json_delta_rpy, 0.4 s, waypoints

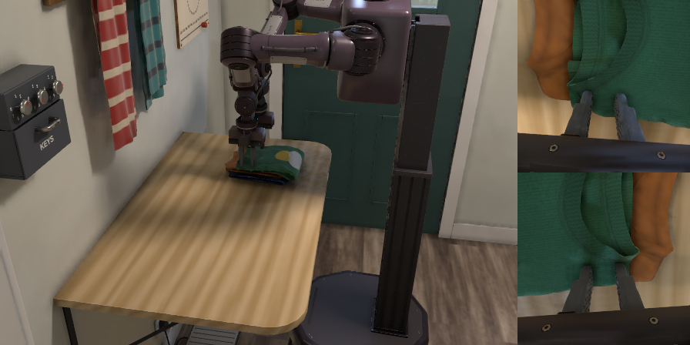R 413 -77 62, 0 0 -100, 100 0 0, 25. L 412 65 62, -1 0 -100, -100 0 1, 25. Base. Camera -3 1570 861, 21 -85 -47, -97 -24 0

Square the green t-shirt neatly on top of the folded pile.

{"right": {"position": {"x": 7.6, "y": -2.2, "z": -2.5}, "rotation": {"roll": -0.1, "pitch": -0.3, "yaw": -0.1}}, "left": {"position": {"x": 7.9, "y": -0.9, "z": -1.7}, "rotation": {"roll": 0.0, "pitch": -0.3, "yaw": 0.1}}}
